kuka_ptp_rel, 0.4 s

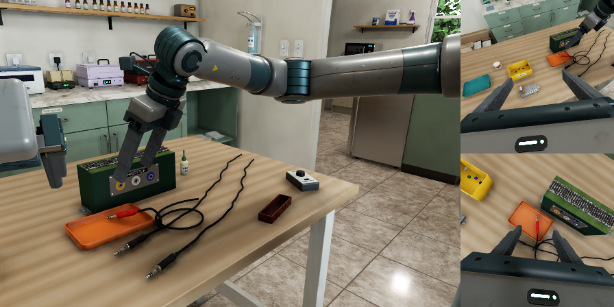R joints 80 5 -75 89 -125 93 65, 687 106 139, 43 10 -90, 23 -97 0, 80. L joints 10 52 33 128 -98 90 -2, 525 436 254, 72 -40 -56, -47 -88 3, 128. Torso joints 657. Camera 160 551 391, 52 -80 -31, -83 -55 2

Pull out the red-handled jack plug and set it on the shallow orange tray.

END
